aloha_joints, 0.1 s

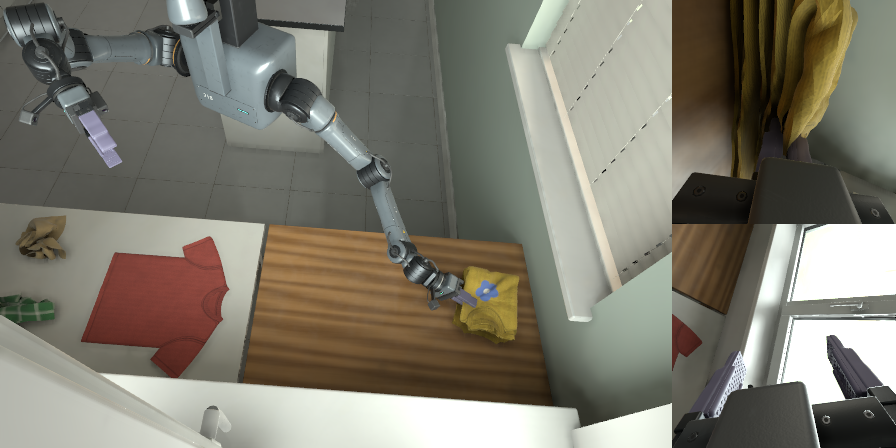R joints 116 8 -58 58 -71 13 -2, 575 122 1416, 33 82 -47, 17 44 88, 93. L joints -17 45 32 64 27 -48 143, 212 952 819, -9 92 -38, -3 38 92, 9. Torso joints 346. Base. Camera 904 759 2093, -49 -21 -84, -46 89 5
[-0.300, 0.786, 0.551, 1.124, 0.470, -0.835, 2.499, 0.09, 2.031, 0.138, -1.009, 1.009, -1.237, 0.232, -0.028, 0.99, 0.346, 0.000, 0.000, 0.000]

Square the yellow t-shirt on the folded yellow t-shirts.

[-0.308, 0.777, 0.552, 1.143, 0.476, -0.849, 2.494, 0.05, 2.031, 0.139, -1.010, 1.009, -1.239, 0.233, -0.029, 0.99, 0.346, 0.000, 0.000, 0.000]
